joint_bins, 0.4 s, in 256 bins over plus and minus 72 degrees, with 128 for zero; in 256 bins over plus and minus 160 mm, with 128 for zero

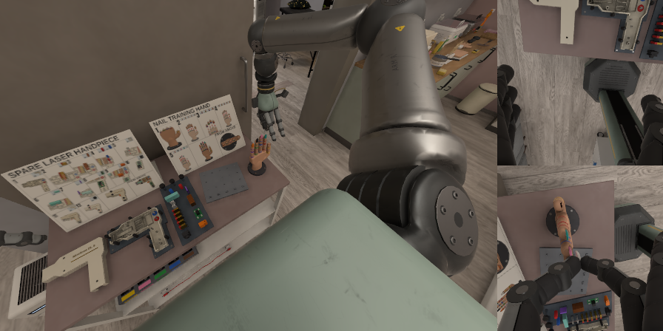R joints 122 50 -132 87 -82 27 -57, 519 -412 291, -16 2 -99, -99 6 16, 0, tips 0 -8 144, 23 83 144, 0 7 146, -23 87 141. L joints -17 134 23 123 -64 34 -123, 427 339 390, 0 0 -100, 0 -100 0, 126, tips 0 76 145, 23 -74 147, 0 -74 147, -23 -74 147. Torso joints 818. Base. Head -35 53. Camera 115 -42 746, 49 -34 -80, -57 -82 0

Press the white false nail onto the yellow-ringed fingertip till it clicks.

117 128 120 117 141 126 116 0 128 128 128 128 128 128 128 128 128 128 128 128 128 128 128 128 128 128 128 255 128 128 128 128 128 128 128 128 128 128 128 128 128 128 128 128 128 128
